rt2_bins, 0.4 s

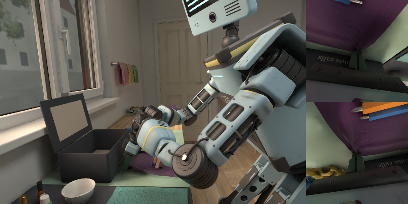R 538 -89 17, 42 0 -91, 0 100 0, 2. L 559 80 17, 42 -1 -91, 1 100 0, 2. Base. Camera 332 792 389, 13 -98 -14, -99 -13 -5

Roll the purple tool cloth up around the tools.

0 128 128 128 128 128 128 217 128 128 128 128 128 128 218 128 128 128
